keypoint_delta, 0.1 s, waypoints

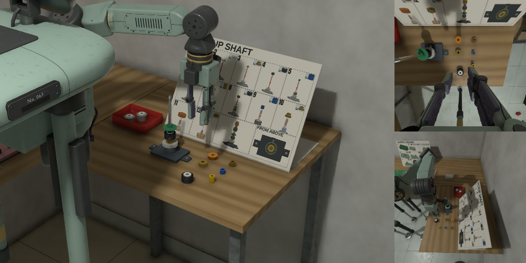R 14 775 1497, 0 100 0, 83 0 -56, 32. Base. Camera 953, 1 48 88, 100 -1 0

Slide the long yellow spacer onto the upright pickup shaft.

R520540474502500499502500499 B500500500
